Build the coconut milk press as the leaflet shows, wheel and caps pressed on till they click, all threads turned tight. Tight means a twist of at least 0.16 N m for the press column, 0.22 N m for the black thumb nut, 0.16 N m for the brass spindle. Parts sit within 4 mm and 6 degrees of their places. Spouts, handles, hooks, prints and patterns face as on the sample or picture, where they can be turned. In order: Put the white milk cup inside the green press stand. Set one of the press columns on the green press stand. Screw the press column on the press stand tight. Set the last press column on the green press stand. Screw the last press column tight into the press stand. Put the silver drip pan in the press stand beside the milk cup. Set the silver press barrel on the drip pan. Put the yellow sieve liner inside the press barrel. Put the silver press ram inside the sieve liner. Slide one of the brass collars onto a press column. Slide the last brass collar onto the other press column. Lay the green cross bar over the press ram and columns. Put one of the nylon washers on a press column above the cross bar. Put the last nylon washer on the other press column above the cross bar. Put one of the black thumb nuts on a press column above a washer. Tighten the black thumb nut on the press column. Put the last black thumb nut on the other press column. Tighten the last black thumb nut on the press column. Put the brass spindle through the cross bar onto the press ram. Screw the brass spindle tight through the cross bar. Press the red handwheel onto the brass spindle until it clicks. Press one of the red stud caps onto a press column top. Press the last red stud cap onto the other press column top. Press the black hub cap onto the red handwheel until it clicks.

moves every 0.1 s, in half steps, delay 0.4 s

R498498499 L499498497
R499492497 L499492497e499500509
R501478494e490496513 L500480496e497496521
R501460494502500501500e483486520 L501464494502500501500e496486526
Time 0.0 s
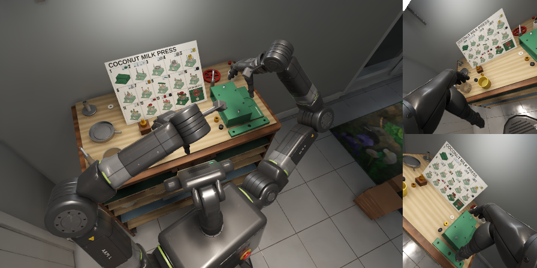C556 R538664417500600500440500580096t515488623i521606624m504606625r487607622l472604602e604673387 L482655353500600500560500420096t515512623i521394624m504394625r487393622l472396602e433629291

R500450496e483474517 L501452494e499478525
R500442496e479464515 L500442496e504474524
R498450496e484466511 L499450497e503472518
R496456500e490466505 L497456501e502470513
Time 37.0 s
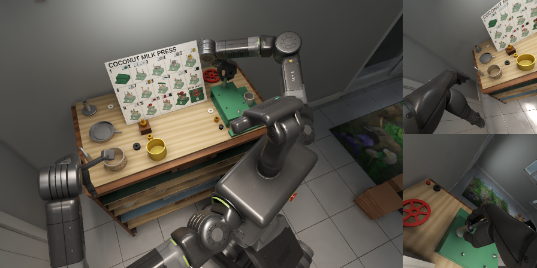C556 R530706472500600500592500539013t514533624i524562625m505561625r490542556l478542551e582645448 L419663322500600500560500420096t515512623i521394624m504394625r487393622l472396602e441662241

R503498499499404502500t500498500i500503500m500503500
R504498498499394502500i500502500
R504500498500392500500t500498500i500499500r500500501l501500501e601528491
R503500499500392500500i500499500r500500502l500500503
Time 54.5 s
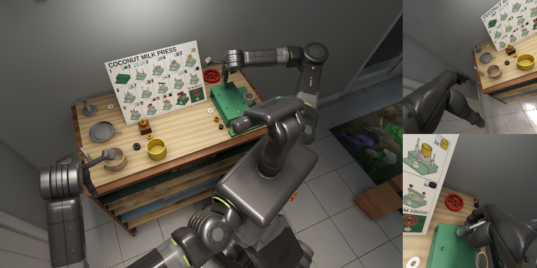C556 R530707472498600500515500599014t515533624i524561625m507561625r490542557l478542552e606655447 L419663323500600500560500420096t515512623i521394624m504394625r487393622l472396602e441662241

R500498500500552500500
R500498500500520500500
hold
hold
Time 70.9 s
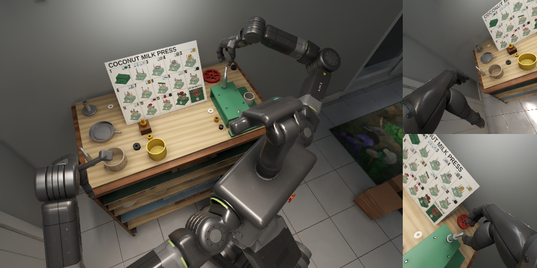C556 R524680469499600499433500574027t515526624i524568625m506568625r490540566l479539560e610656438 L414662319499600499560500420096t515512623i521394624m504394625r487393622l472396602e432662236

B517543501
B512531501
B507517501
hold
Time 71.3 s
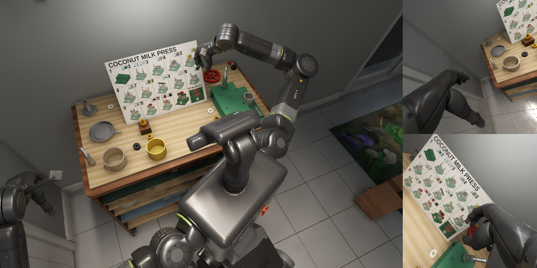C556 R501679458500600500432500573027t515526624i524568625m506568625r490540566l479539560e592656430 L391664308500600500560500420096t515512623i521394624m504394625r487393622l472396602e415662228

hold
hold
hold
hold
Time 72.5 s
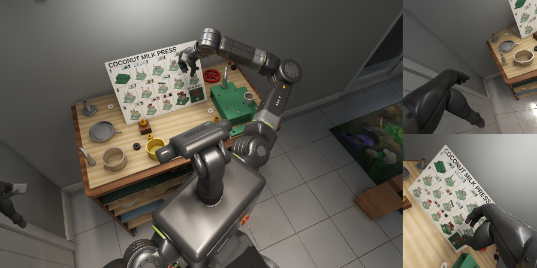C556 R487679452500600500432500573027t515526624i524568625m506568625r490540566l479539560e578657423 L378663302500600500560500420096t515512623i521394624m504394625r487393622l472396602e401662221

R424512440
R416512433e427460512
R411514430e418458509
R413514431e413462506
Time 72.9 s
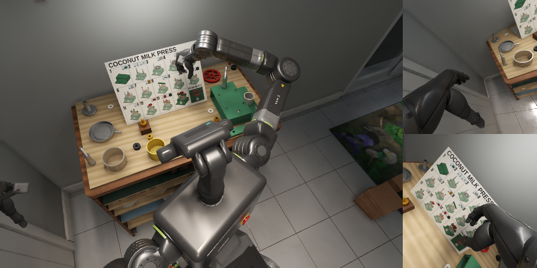C556 R483680449500600500432500573032t515523625i523571625m506570625r490540566l479539560e575655425 L378663302500600500560500420096t515512623i521394624m504394625r487393622l472396602e401662221

R416514431e408468501
R414510430e403468495
R413514431e398474490
R415512432e400478484
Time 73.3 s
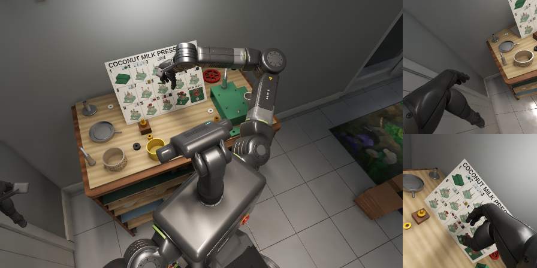C556 R465683435500600500432500573033t515523624i523571625m507571625r490540566l479539560e560647427 L378663302500600500560500420096t515512623i521394624m504394625r487393622l472396602e401662221

R416514433e400482477
R416512433e401486471
R417512432e401490464
R417512432e404496458
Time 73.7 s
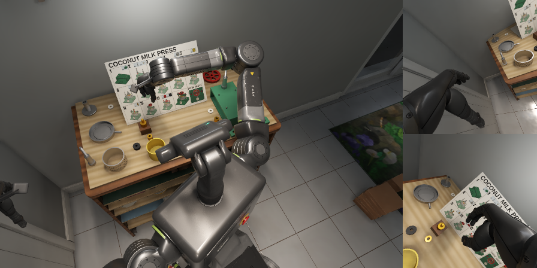C556 R446686420500600500432500573033t515523624i523571625m507571625r490540566l479539560e538640427 L378663302500600500560500420096t515512623i521394624m504394625r487393622l472396602e401662221

R416512431e403500451
R416512433e406504446
R416512433e411510442
R417512432e413516436
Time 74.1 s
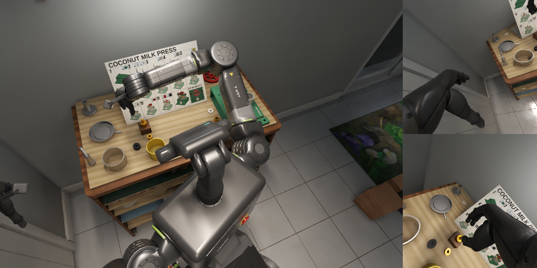C556 R427689405501600500432500573033t515523624i523571625m507571625r490540566l479539560e516637421 L378663302500600500560500420096t515512623i521394624m504394625r487393622l472396602e401662221

R419514433e417518429
R420514435e422528428
R428516441e427550435
R443516452e440560448
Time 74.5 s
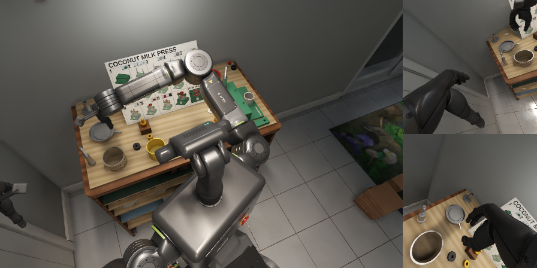C556 R407692390500600500432500573033t515523624i523571625m507571625r490540566l479539560e495638409 L378663302500600500560500420096t515512623i521394624m504394625r487393622l472396602e401662221

R463516468e459550464
R482514487e483528483
R497508498e492514493
hold
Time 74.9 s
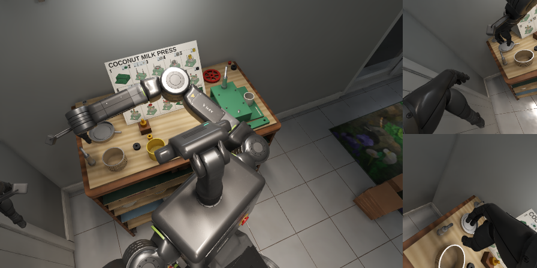C556 R388697375501600500432501573033t515523624i523571625m507571625r490540566l479539560e475648392 L377663302500600500560500420096t515512623i521394624m504394625r487393622l472396602e401662221

hold
hold
hold
hold
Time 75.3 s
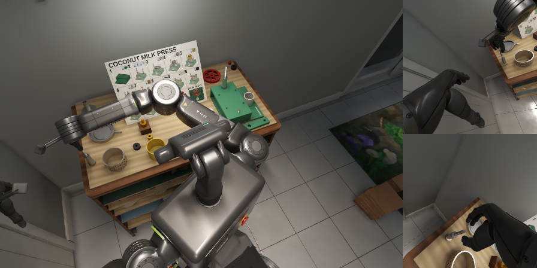C556 R384700372500600500432500573033t515523624i523571625m507571625r490540566l479539560e473652390 L378663302500600500560500420096t515512623i521394624m504394625r487393622l472396602e401662221

hold
R506498501
hold
R506496501
R504496500
hold
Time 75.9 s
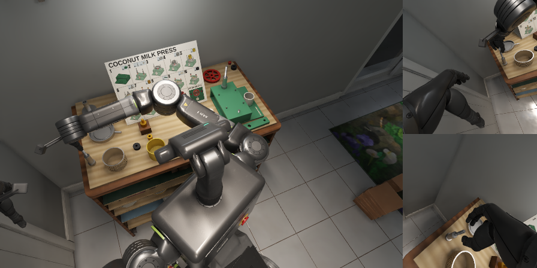C556 R384699372500600500432500573033t515523624i523571625m507571625r490540566l479539560e473652390 L378663302500600500560500420096t515512623i521394624m504394625r487393622l472396602e401662221

hold
R503506499
R503518499e496522502
R503536499e492536505
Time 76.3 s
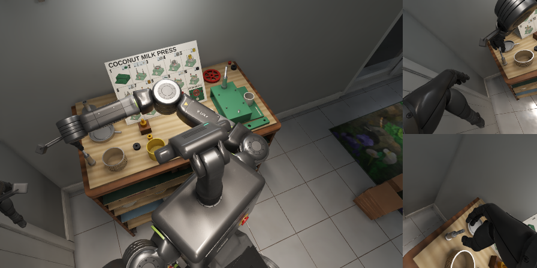C556 R384699372500600500432500573033t515523624i523571625m507571625r490540566l479539560e473652390 L378663302500600500560500420096t515512623i521394624m504394625r487393622l472396602e401662221

R502550501e492540505 Le501500498
R502558501502498501500e492540502
R502560501e493550503
R504560500500500500500e495554504
R504556500e494540499
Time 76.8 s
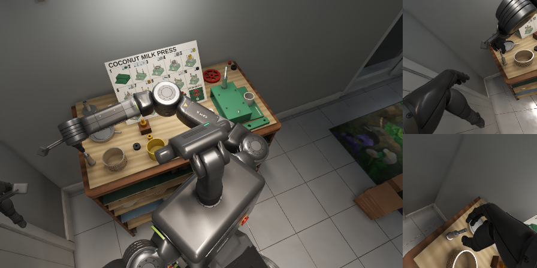C556 R384704372500600500432500573033t515523624i523571625m507571625r490540566l479539560e472656391 L378663302500600500560500420096t515512623i521394624m504394625r487393622l472396602e401662221

R503540499e498530499
R503522499e496520495
R504512500e500514500
hold
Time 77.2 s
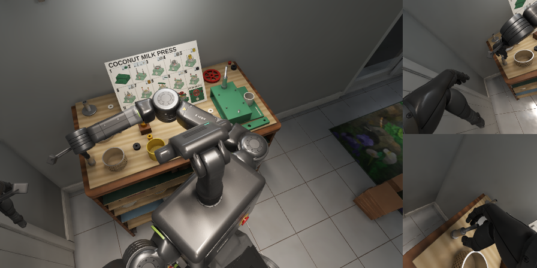C556 R384717372500600500431500573033t515523624i523571625m507571625r490540566l479539560e471666393 L378663302500600500560500420096t515512623i521394624m504394625r487393622l472396602e401662221

hold
hold
hold
R503498499t500503500i500498500m500497500
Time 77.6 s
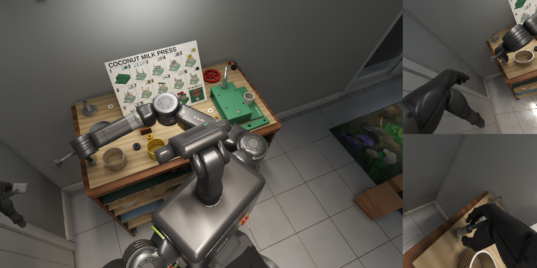C556 R384724372500600500432500573033t515523624i523571625m507571625r490540566l479539560e471671393 L378663302500600500560500420096t515512623i521394624m504394625r487393622l472396602e401662221

R501500498t500506500i500496500m500495500
Rm500495500
R503498499t500505500i500496500m500495500
Rt500505500i500496500m500495500
Ri500496500m500495500
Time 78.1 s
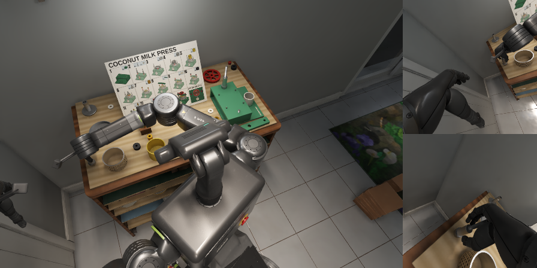C556 R384724372500600500432500573030t515524624i523570625m506569625r490540566l479539560e471671393 L378663302500600500560500420096t515512623i521394624m504394625r487393622l472396602e401662221

Rt500499500i500496500m500495500
Ri500496500m500500499
Ri500496500m500500499
Ri500495500
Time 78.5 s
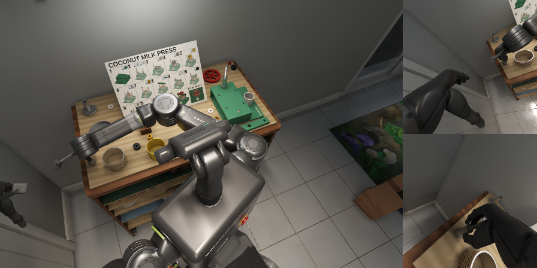C556 R384724372500600500432500573019t515530625i523565625m506563625r490540566l479539560e471671393 L378663302500600500560500420096t515512623i521394624m504394625r487393622l472396602e401662221

Rt500506499i500499500m500497500
Rt501511498i499498499m500495499r500500498l500500498
R503496499t501512497i499498498r500500497
R503492499t501512497i499496498m499495498l501500497
